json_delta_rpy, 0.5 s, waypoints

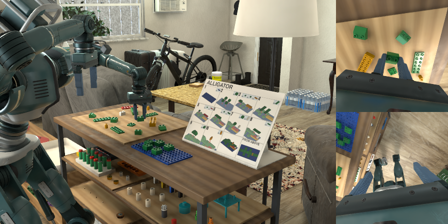R 331 -120 327, 0 0 -100, 0 -100 0, 110. L 372 398 77, -1 0 -100, -87 -49 1, 30. Base. Camera 825 -1292 590, -18 95 -27, 98 18 -1

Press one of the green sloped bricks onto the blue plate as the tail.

{"right": {"position": {"x": 0.0, "y": -0.2, "z": -0.1}}, "left": {"position": {"x": 50.6, "y": -134.8, "z": -2.1}, "rotation": {"roll": 0.1, "pitch": -0.4, "yaw": 15.6}, "grip": 0.00}, "base": {"forward": 0.0, "left": -0.1, "turn_left": 0.0}}
